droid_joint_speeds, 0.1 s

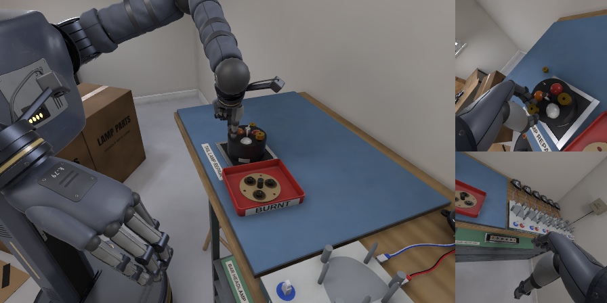R joints 68 70 -44 136 70 -95 58, 430 -262 208, 0 0 -100, 100 0 0, 96, tips 15 -12 123, 21 106 124, 4 106 125, -13 107 122, -28 104 102. L joints 112 23 -123 95 102 -102 167, 503 196 106, 0 -1 -100, 24 -97 1, 16, tips 14 -31 124, 24 -63 125, 7 -62 125, -10 -43 56, -22 -42 51. Torso joints 693. Base. Camera 595 -431 497, -14 79 -59, 98 18 1

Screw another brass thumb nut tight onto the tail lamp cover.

[0.00, 0.00, 0.00, 0.00, 0.00, 0.00, 0.00, 0.00, 0.000, 0.000, 0.000, 0.000, 0.000, 0.000, 0.000, 0.000, 0.000, 0.000, 0.000, 0.000, 0.000, 0.000, 0.000, 0.04, 0.03, 0.00, 0.17, -0.17, 0.05, -0.19, 0.99, 0.000, 0.000, 0.000, 0.000, 0.000, 0.000, 0.000, 0.000, 0.000, 0.000, 0.000, 0.000, 0.000, 0.000, 0.000, 0.000, 0.000, 0.000, 0.00]
